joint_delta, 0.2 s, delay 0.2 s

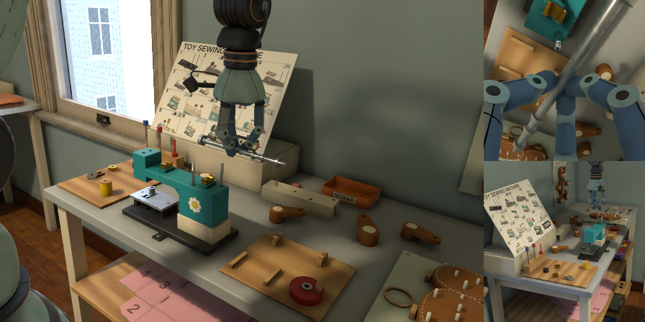R joints 5 12 111 0 49 -4, 424 -37 197, 0 -1 -100, 100 -1 0, 5, tips 0 -16 147, 7 5 145, -5 5 146. Torso joints 271. Base. Camera -125 -429 435, 76 53 -37, 58 -81 5

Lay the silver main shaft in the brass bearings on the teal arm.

R382485556487459627495t500511494i490493494m511492493 B500500500
